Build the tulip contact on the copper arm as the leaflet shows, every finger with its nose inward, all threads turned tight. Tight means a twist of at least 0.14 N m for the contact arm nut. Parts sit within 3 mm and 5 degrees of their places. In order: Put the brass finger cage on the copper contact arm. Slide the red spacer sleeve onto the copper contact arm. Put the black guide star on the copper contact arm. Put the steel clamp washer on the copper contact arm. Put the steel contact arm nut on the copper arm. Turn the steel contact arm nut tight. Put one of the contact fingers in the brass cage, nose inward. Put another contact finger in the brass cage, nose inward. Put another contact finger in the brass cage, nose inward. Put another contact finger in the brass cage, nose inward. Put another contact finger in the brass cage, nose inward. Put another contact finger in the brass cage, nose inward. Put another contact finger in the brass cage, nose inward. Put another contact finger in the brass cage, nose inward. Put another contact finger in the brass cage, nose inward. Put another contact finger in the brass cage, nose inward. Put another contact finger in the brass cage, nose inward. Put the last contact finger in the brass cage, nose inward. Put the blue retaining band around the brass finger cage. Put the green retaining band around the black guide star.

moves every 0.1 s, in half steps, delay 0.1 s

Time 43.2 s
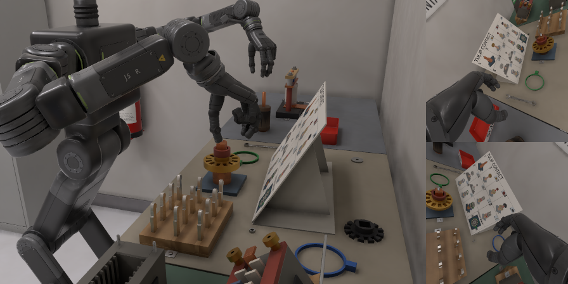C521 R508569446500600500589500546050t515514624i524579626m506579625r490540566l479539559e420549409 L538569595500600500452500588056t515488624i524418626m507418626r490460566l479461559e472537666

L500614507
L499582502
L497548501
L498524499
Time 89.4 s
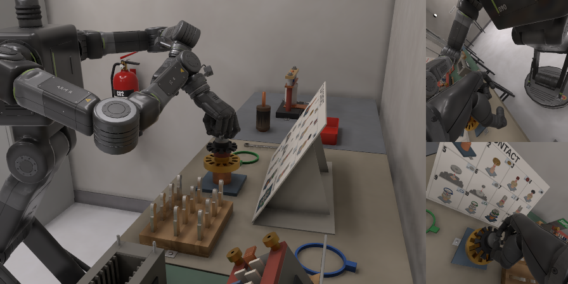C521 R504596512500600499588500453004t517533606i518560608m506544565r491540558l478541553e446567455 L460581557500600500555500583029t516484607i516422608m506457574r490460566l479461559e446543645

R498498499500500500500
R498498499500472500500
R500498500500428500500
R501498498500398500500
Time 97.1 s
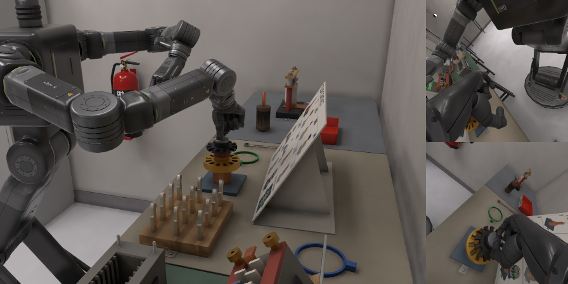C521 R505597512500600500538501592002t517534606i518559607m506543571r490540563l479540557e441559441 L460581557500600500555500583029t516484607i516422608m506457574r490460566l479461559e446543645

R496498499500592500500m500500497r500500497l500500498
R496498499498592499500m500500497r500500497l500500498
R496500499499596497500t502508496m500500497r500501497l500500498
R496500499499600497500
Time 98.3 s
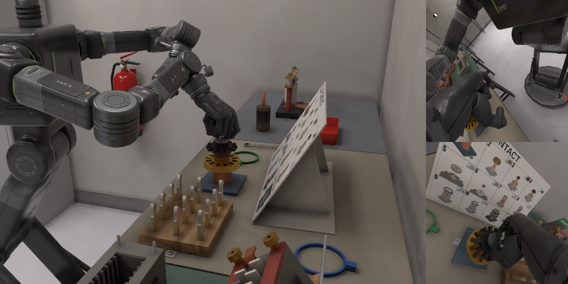C521 R504597512499600500588500452005t517532607i518560608m506544566r490541558l478539553e447562454 L460581557500600500555500583029t516484607i516422608m506457574r490460566l479461559e446543645

Rt500499500
Rt500499500
R498498499500498500500
R498498499500466500500i499501500m500500501r500500501l501500501
R500498500500428500500t500501500m500500505r500500502l501500502e475490440
R499498497501406498500i500501500m500500506
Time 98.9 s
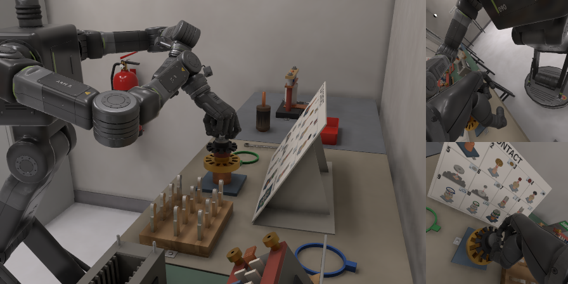C521 R504597512499600499592500461007t517530607i518562608m506544566r490541559l478539553e446562452 L460581557500600500555500583029t516484607i516422608m506457574r490460566l479461559e446543645

R499496497503398499500m501500502r500500502l500500503
R498496499502398501500m500500502r500500502l500500503
R502496501501400498500t500501500i500498500m500500504r500499505l500500504
R501498503501404498500t500505500i500494500e486484474
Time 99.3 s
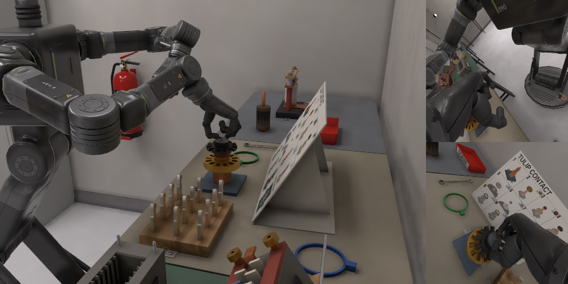C521 R504597512499600499595501530007t517531607i518563608m506543571r490541562l479539557e439560439 L460581557500600500555500583029t516484607i516422608m506457574r490460566l479461559e446543645

R501498503503406499500
R502494501t500499500i501494500
R500496500503518499500t500500499i500498498
R497498498500570500500t500504497i501496497m500500498r500501499l500500499
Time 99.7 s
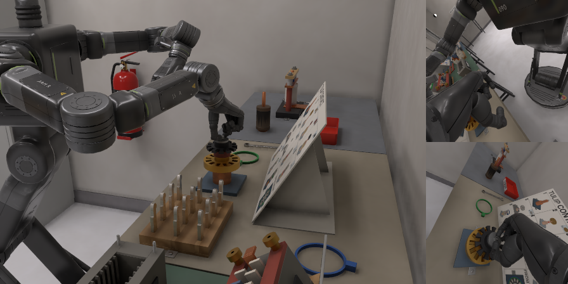C521 R505597512500600499563501578003t518533607i518558609m506543574r490540566l479539559e438558436 L460581557500600500555500583029t516484607i516422608m506457574r490460566l479461559e446543645

R495498497500590500500t501508496i501494496m500500497r500500497l501500497
R496496499500594500500i501493496m500500497
R496496499500594500500t501508497i502492496m500500497r500500497l501501497e527498539
R497496501500596500500m500500497r500500497
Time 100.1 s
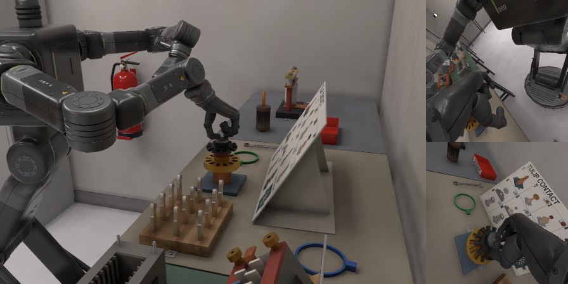C521 R504597512499600499595501531001t517534606i518557608m506543572r490540563l479539557e439558438 L460581557500600500555500583029t516484607i516422608m506457574r490460566l479461559e446543645

R497496501498596499500m500500497r500500497l500500498e539490564
R496496502498584499500t501504498i500496498m500500499r500500499l500500499
R497496501498558499500t500501500i499500500m500500502r500500502l500500501
R499498502500532500500t500499500i499501500r500500502
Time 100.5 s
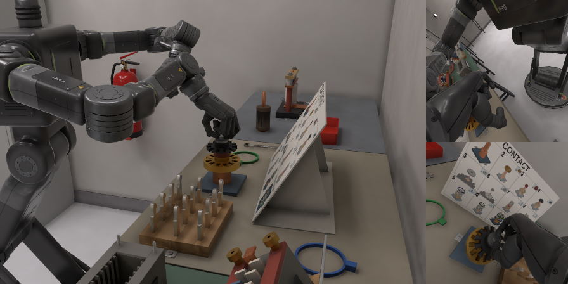C521 R504597512500600500594500466001t517534606i519557609m506543568r491540560l479540554e446557449 L460581557500600500555500583029t516484607i516422608m506457574r490460566l479461559e446543645

R498498499500514500500t501498500i500502499
Rt501497500i500502499
hold
Rt501499499i500501500
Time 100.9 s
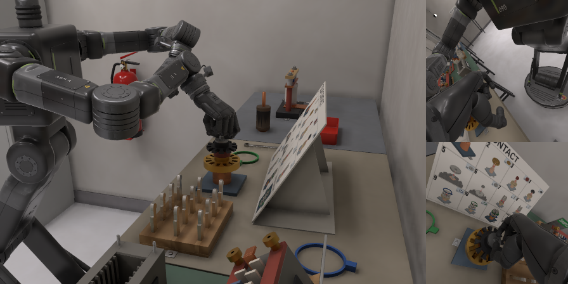C521 R504597512501600500588499452005t517532607i519559608m506543571r491540562l479540556e448558452 L460581557500600500555500583029t516484607i516422608m506457574r490460566l479461559e446543645

R497498501499480502500t500500499i500502500
R500498500499438502500t500502500m500500502r500500502l500500502e478490450
R501498498500402500500m500500503
R499498497502390501500t500501500r500500502
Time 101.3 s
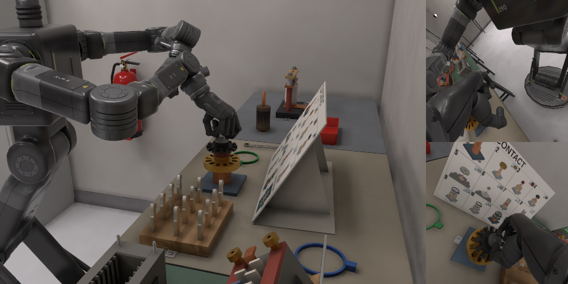C521 R504597512500600499595500470007t517531606i518562608m506543571r491540563l479540556e446557448 L460581557500600500555500583029t516484607i516422608m506457574r490460566l479461559e446543645

R498498499503392499500r500500502l500500501e463494440
R500496500503400499500l500499501e474482456
R502496501501408498500
R501496503501410498500i499500500
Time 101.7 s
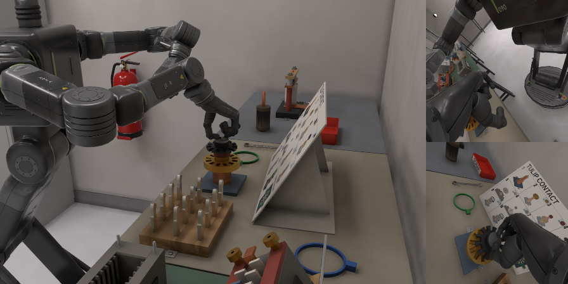C521 R504597512499600499589501545006t517532606i518562608m506543574r491540565l479540558e439555436 L460581557500600500555500583029t516484607i516422608m506457574r490460566l479461559e446543645

R501498503503410499500l500500501
R501496503503410499500m500500501
R498496503500406500500
R495498504500402500500t500503500i500496500
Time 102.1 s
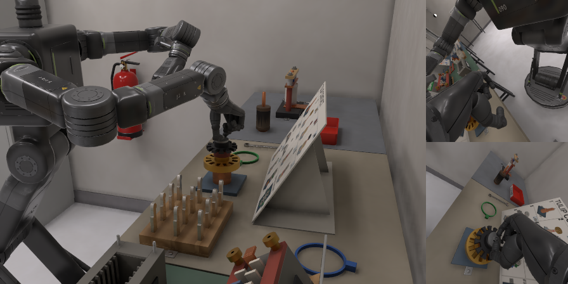C521 R505597512500600500544500590006t517532606i518562608m506543574r491540566l478539559e440556438 L460581557500600500555500583029t516484607i516422608m506457574r490460566l479461559e446543645

R497498505501396498500t500505500i501495500
R497498505501412498500i501495499e541486577
R497498501500486500500t500499500i500498499
R498498499498560499500t500503498i500497498m500500498r499501499l501500499
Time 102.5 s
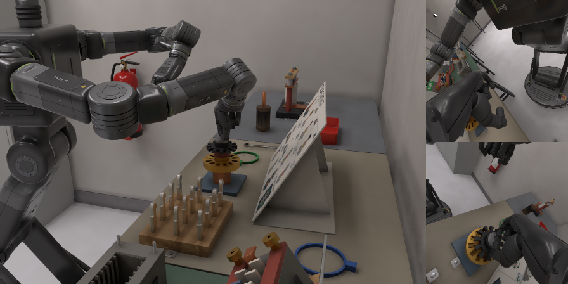C521 R505597513500600501476499597002t518534607i518559608m506543574r491540566l478539559e448556452 L460581557500600500555500583029t516484607i516422608m506457574r490460566l479461559e446543645

R497500493498596499500t501507496i501495497m500500497r500500497l501500497
R496498495500598500500t501508496i501494497m500500497r500500497
R497498498500594500500t501509496i501493497m500500497r500500497l501500497
R497498498501588498500m500500497r500500497
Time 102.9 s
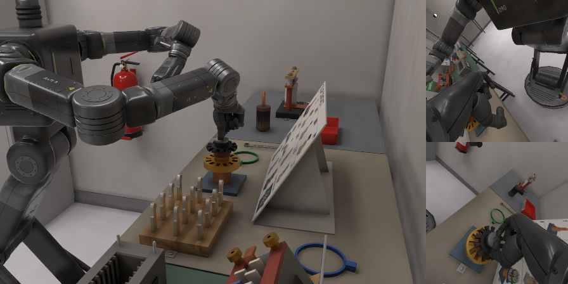C521 R505597512500600499530501595002t517534606i518558608m506543572r490540563l479539557e441556440 L460581557500600500555500583029t516484607i516422608m506457574r490460566l479461559e446543645

R496500499501586498500m500500497r500500497l500500498
R496500499500588500500t502508496m500500497r500500497l500500498
R496500499498590499500m500500497l500500498
R496500499498596499500m500500497r500501498l500501498
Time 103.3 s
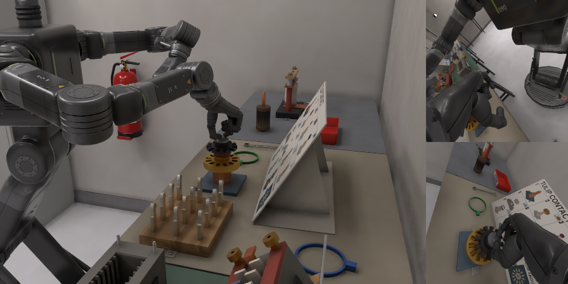C521 R505597512500600500581500559002t517534606i518558608m506543568r491540560l479539554e438553435 L460581557500600500555500583029t516484607i516422608m506457574r490460566l479461559e446543645

R496500502498604499500
R496500502498606499500m500501498r499501498l500501498
R496500502498604499500t501506497i501495497
R498500503498576499500t500502499i500498499m500500501r500500501l500500501e532502564
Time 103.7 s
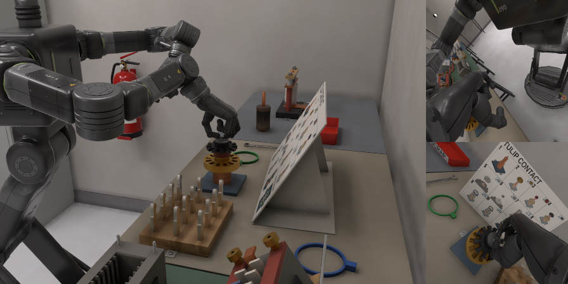C521 R504597511500600500599500489002t518534606i518558608m506544565r490541557l479541552e444554443 L460581557500600500555500583029t516484607i516422608m506457574r490460566l479461559e446543645

R498498503497546501500t500499500i500501500
R499498502497520501500i500501500
Rt501498500i500502500
Rt501498500i500502500
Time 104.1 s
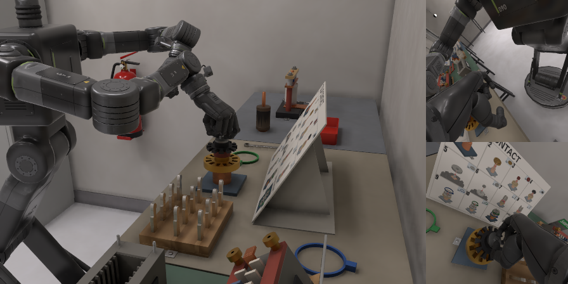C521 R504597512500600500588500453003t517533606i518559608m506544565r490541558l478541553e448555452 L460581557500600500555500583029t516484607i516422608m506457574r490460566l479461559e446543645

R499498497500500500500t501498500
R498498499500494500500
R498498499500462500500
R500498500500424500500i500501500
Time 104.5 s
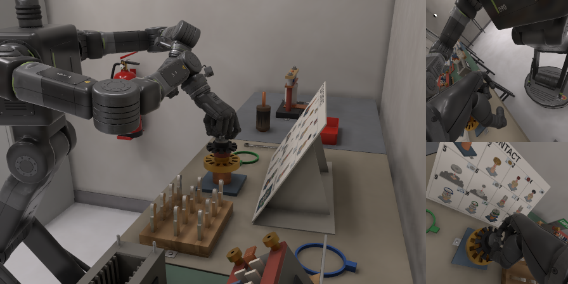C521 R504597512500600500589500454007t518531606i518561608m506544565r490541558l478541553e448555452 L460581557500600500555500583029t516484607i516422608m506457574r490460566l479461559e446543645

R499498497500406500500t500501500m500500504r500500502l500500502e464492431
R499498497501402498500m500500506l500500503
R499496497503400499500m500500506l500500503
R500496500502402501500r500500502
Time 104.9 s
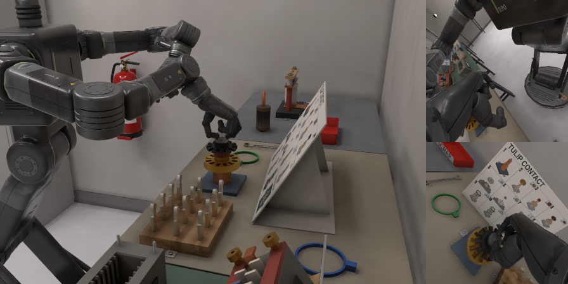C521 R504597512500600499599500513006t518531606i518562608m506543569r490541560l478540555e441554440 L460581557500600500555500583029t516484607i516422608m506457574r490460566l479461559e446543645

R501496503501408498500l500500501e487488480
R501498503501412498500m500500501r500500502l500500501
R501496503503414499500m500500501r500500502l500500501
R499496504503412499500m500500501l500500501
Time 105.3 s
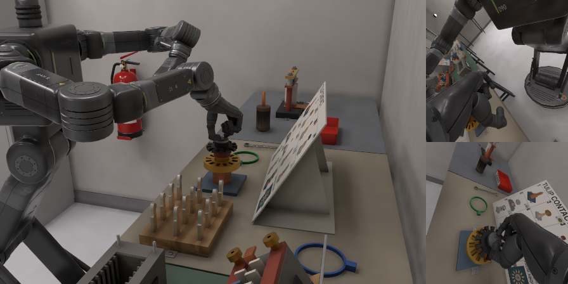C521 R505597512500600499569501572006t518532606i518562608m506543572r490541562l478540557e438552435 L460581557500600500555500583029t516484607i516422608m506457574r490460566l479461559e446543645

R498498503501408498500m500500501r500500502
R496498502500404500500r500500503l501499502
R496498502500404500500i500495500
R497498505501402498500
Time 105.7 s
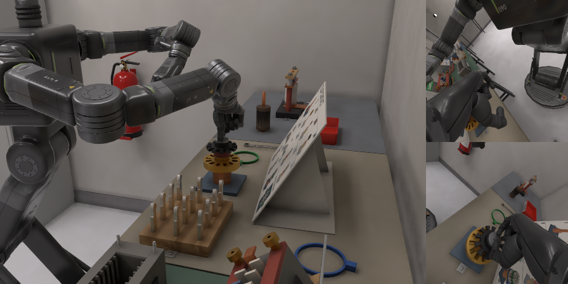C521 R505597512500600500510500599006t518532606i518562608m506543574r490540565l478540558e443555443 L460581557500600500555500583029t516484607i516422608m506457574r490460566l479461559e446543645

R498496503501446498500i500495500e523486549
R498496499498526499500t499502500i500499499
R497498493498584499500t500505499i501498498m500500499r500500498l500500499
R495498492500600500500t500507497i501495496m500500497r500500497l500500497
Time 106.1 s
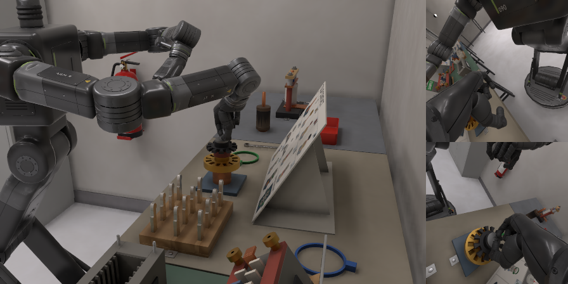C521 R505597514500600500480500598004t518532606i518558608m507543574r491540566l479540559e448554451 L461581558500600500555500583029t516484607i516422608m506457574r490460566l479461559e446543645

R496498495502600501500t501507496i501494496
R497500498501594498500t502507497i502492496m500500497r499500497l501500497
R497500498501590498500i502492496m500500497r499500497
R496498499500588500500m500500497r500500497l501501498
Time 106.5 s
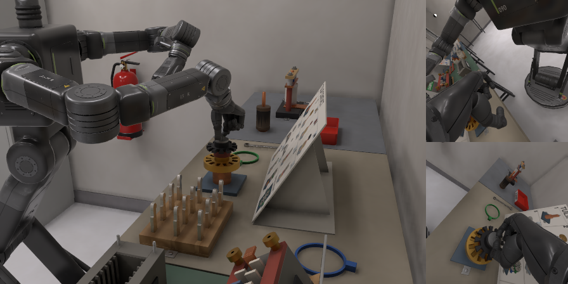C521 R505597512500600499548501588002t517534606i519558608m507543570r490540563l479540556e439553437 L460581557500600500555500583029t516484607i516422608m506457574r490460566l479461559e446543645

R496500499500588500500m500500497r500500497l500500498
R494500501500590500500m500500497l500500498
R494500501498596499500m500500497r500501497l500500498
R494500501498604499500
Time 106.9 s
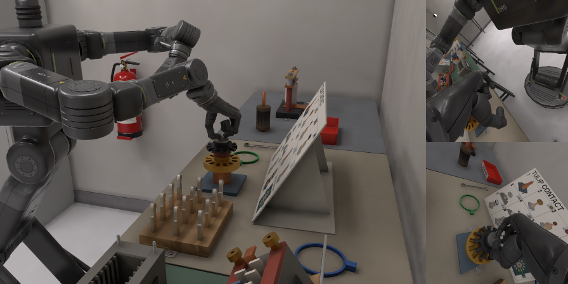C521 R505597512499600500591501542002t518534606i519558608m507543566r490540559l479540553e439551435 L460581557500600500555500583029t516484607i516422608m506457574r490460566l479461559e446543645

R496500502498608499500m500501498l500501498
R496500502498598499500t501505498i500495498l500501499
R498500503498572499500t500501500i500499500m500500501l500500501
R498500503498540499500t500499500i500501500r500500501e518498538
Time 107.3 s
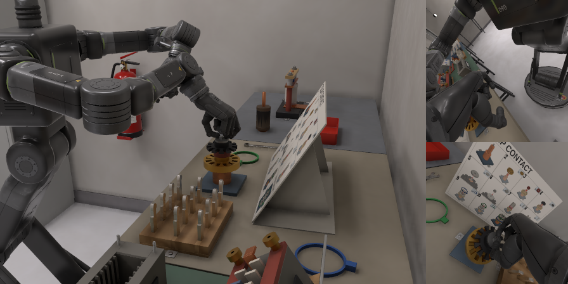C521 R504597511500600500595500469002t518534606i519558608m507544564r490541557l478541551e446553447 L460581557500600500555500583029t516484607i516422608m506457574r490460566l479461559e446543645

R499498502498518499500t500498500i500502500
Rt501497501i500502500
Rt501498500i500502500
R498498499
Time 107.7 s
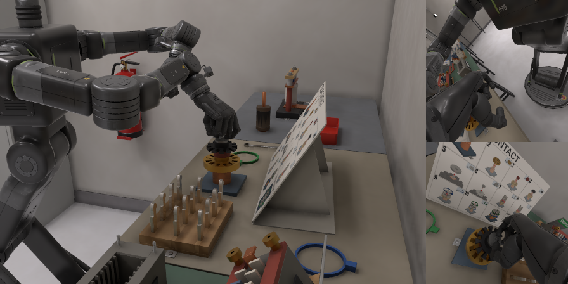C521 R504597512500600500588500452005t517532606i519560608m507544565r490541558l478540553e448553452 L460581557500600500555500583029t516484607i516422608m506457574r490460566l479461559e446543645

R498498499500488500500
R498498499500452500500t500501500i500501500m500499504r500499503l501499502
R501498498500420500500i499501500m500500506r500498503l501498503
R499498497500406500500m500500506r500499505l501498503
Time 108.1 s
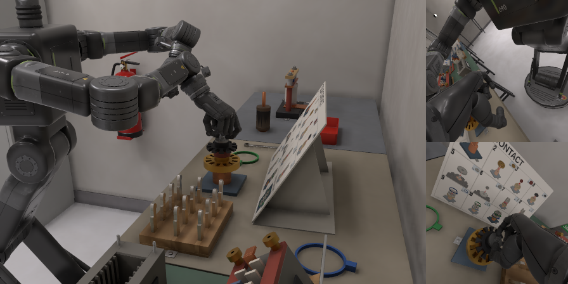C521 R504597512500600499594500466006t518531606i519561608m507543566r490541559l478540553e447553448 L460581557500600500555500583029t516484607i516422608m506457574r490460566l479461559e446543645

R499498497502402501500m500500504r500501504l500500502e465492441
R500498500502404501500r500501503l500500502
R502496501501408498500
R501498503501410498500l500500502e488492482
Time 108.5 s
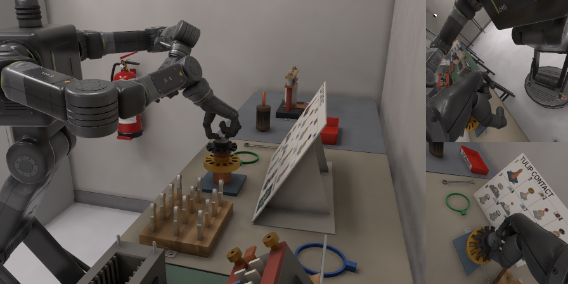C521 R504597512499600499594501533006t518532606i518562608m507543573r491540564l479539557e440551437 L460581557500600500555500583029t516484607i516422608m506457574r490460566l479461559e446543645

R499498502503412499500
R499496502503414499500
R499498502501414498500
R498496503500412500500m500501501r500500501
